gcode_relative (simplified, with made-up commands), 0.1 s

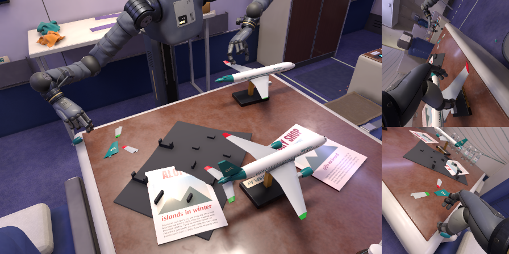R 211 -657 790, 6 16 -98, 99 8 8, 42, tips 15 18 124, 24 75 125, 6 75 125, -10 40 66, -22 39 60. L 425 33 872, 35 -17 -92, 27 96 -7, 63, tips 15 -8 124, 24 -85 125, 6 -85 125, -10 -40 66, -21 -39 60. Base. Camera 1138 -937 1444, -58 52 -62, 70 71 -7

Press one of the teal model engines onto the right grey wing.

T1 G91 G1 X-6.1 Y-10.0 Z-2.0 A-0.2 B0.1 C-0.4 S42.1
T2 G91 G1 X0.0 Y0.0 Z0.0 A0.0 B0.0 C0.0 S63.0
